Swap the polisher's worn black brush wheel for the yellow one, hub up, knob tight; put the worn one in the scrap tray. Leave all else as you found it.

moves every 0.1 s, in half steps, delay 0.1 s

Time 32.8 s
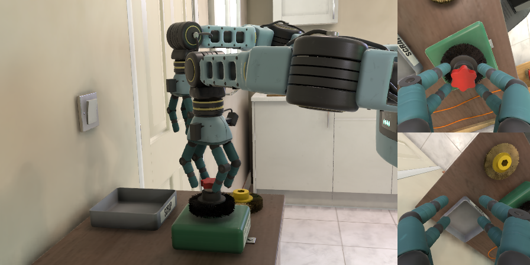C512 R491556520500600500553500415044t519470631i519530631m481530631r481470631e556507560 L503573462500600500577500436038t518528631i519473631m481473631r481527631e541517395

L504498498500490500500t500489500i500512500m500511500r500489500
L504498498500476500500t500499500i500501500m500501500r500499500
L502498498500460502500t500496499i500508497m500507498r500493498e502490504
L502500496500426502500t500493497i500513495m500511496r500489496
L502498496500392500500t500493498i500513496
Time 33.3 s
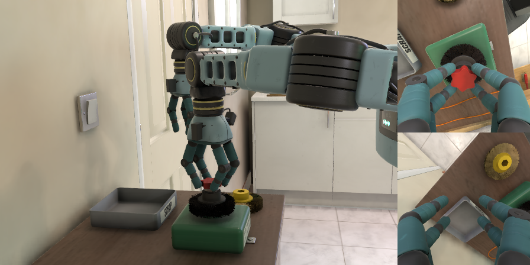C512 R491556520500600500553500415044t519470631i519530631m481530631r481470631e556507560 L503573463500600500583500444022t518519631i519481631m481481631r481519631e541516395

L504498496500368500500t500493498i500514495m500510496r500489496
L504498496502354500500t500493498i500515495m500511496r500488496
L504498496500350502500t500492497i500516494m500513495r500486495
L504496498500348500500t500491497i500518493m500514495r500485494
L504496498500348500500m500513495
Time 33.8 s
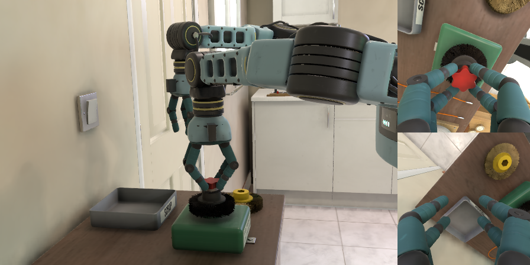C512 R491556520500600500553500415044t519470631i519530631m481530631r481470631e556507560 L503573463500600500598500521016t519516630i519483630m481486630r481515630e541514396

L504496498502348500500
L504496498500348502500e505484505
L504496498500348502500
L504496498500348500500
L502496498502348500500
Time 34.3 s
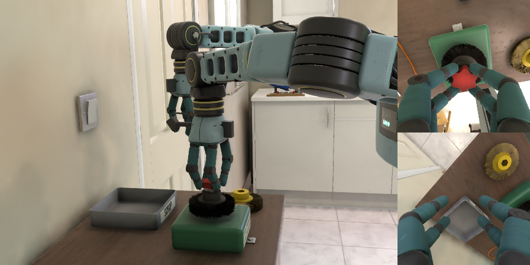C512 R491556520500600500553500415044t519470631i519530631m481530631r481470631e556507560 L503573462500600500526500597015t519516630i519484630m481487630r481515630e542511396

L502496498502348500500e507480507
L502496498500348500500
L502496498500348500500
L502496496500346500500
L502496496500346500500
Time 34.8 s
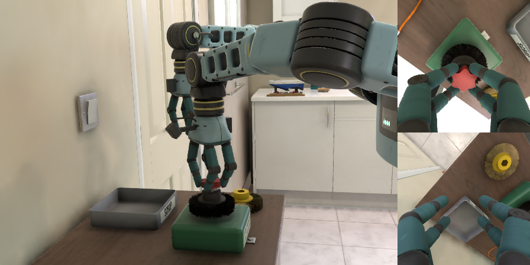C512 R491556520500600500553500415044t519470631i519530631m481530631r481470631e556507560 L503573463500600500441500581015t519515630i519485630m481486630r481515630e543508397

L502496496500348500500
L502494496500348500500
L502494496500348502500
L502494496500348502500e512474515
L502492496500348500500
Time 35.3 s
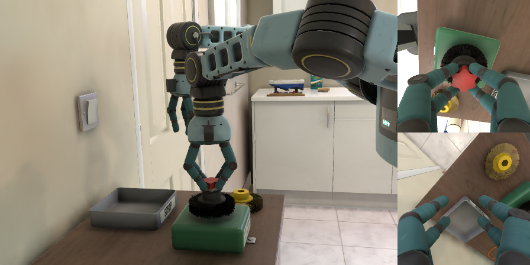C512 R491556520500600500553500415044t519470631i519530631m481530631r481470631e556507560 L503573463500600500400500494015t519515630i519485630m481486630r481515630e544504399

L502492496500348500500
L503492494502346500500
L504492496500346502500
L504490496500354502500
L504490496500392500500
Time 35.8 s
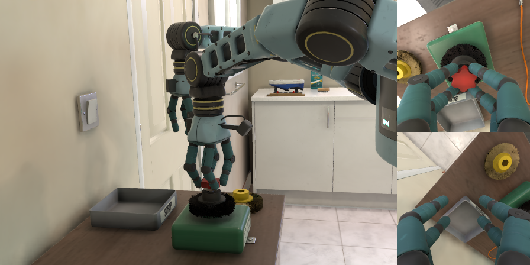C512 R491556520500600500553500415044t519470631i519530631m481530631r481470631e556507560 L503573463500600500452500412014t519515630i519484630m481486630r481515630e546499401

hold
hold
hold
hold
hold
